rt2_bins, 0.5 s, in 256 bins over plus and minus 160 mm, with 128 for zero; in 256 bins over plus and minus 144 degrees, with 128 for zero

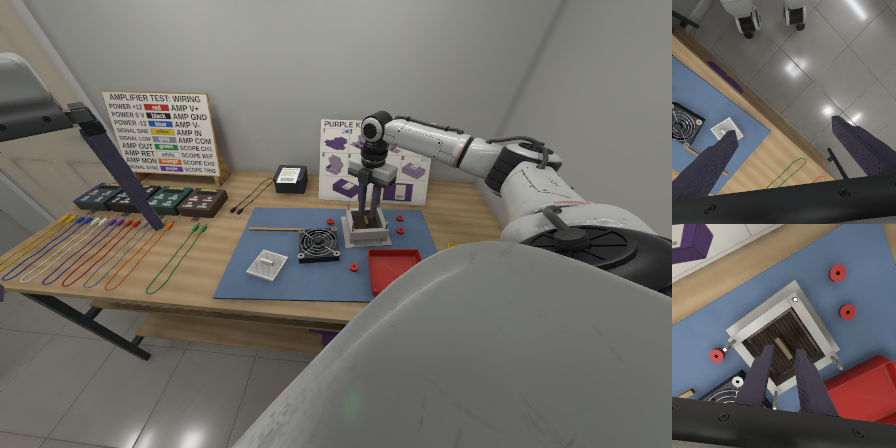R 433 -527 97, 0 0 -100, -100 -9 0, 30. L 441 15 363, 0 0 -100, 0 100 0, 128. Base. Head -47 43. Camera 127 -60 550, 50 -53 -68, -73 -69 0

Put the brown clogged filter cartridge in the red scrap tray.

0 128 128 105 128 128 164 195 128 128 128 128 128 128 0 128 128 128 128 128
